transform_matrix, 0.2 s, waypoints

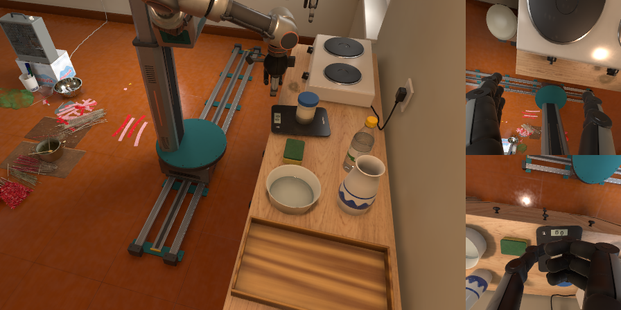R 459 -438 178, 0 0 -100, -11 99 0, 0, tips 0 0 145, 23 11 109, 0 12 108, -23 11 108. L 589 149 215, 0 0 -100, 0 -100 0, 126, tips 0 76 145, 23 -74 147, 0 -74 147, -23 -74 147. Base. Camera 456 -1326 809, -10 67 -73, 99 15 0
right matrix: -0.994 -0.112 0.000 0.459 -0.112 0.994 -0.005 -0.438 0.000 -0.005 -1.000 0.178; gripper: 0.000; thumb: 0.000 0.000 0.145; index: 0.023 0.011 0.109; middle: 0.000 0.012 0.108; ring: -0.023 0.011 0.108
left matrix: 1.000 0.000 0.000 0.589 0.000 -1.000 0.000 0.149 0.000 0.000 -1.000 0.215; gripper: 0.126; thumb: 0.000 0.076 0.145; index: 0.023 -0.074 0.147; middle: 0.000 -0.074 0.147; ring: -0.023 -0.074 0.147
base: 0.000 0.000 0.000

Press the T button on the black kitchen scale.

done
